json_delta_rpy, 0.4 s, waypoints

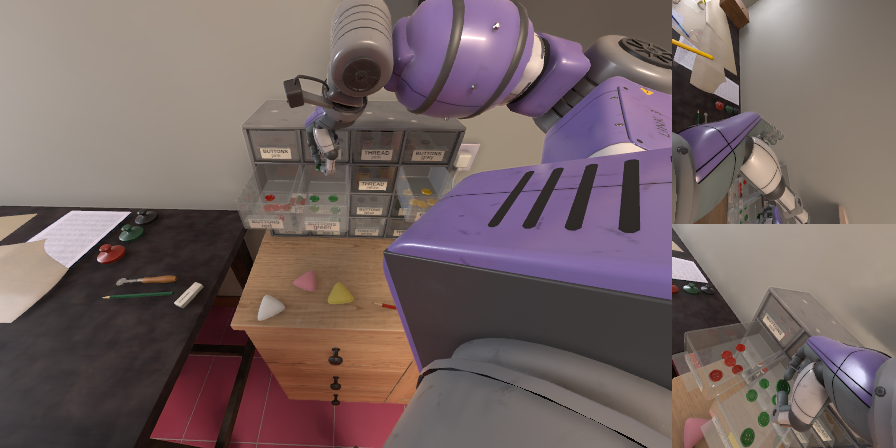R 407 -325 279, 0 0 -100, 93 -37 0, 10, tips 18 29 107, 18 63 108, 6 45 64, -10 43 58. L 316 72 598, 30 -95 10, -91 -25 34, 96, tips 15 12 123, 21 -106 124, 4 -106 125, -13 -107 122. Camera 104 -59 497, 52 -53 -67, -71 -71 0

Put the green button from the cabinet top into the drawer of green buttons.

{"right": {"position": {"x": -3.5, "y": 0.6, "z": -62.5}, "rotation": {"roll": 0.1, "pitch": 0.2, "yaw": 0.0}, "grip": 0.00, "thumb": {"thumb_x": -0.2, "thumb_y": 2.6, "thumb_z": -1.5}, "index": {"index_x": 0.0, "index_y": -3.8, "index_z": -1.5}, "middle": {"middle_x": 0.0, "middle_y": 0.0, "middle_z": -0.1}, "ring": {"ring_x": 0.0, "ring_y": 0.0, "ring_z": -0.1}}, "left": {"position": {"x": -0.5, "y": 0.0, "z": 0.2}}}
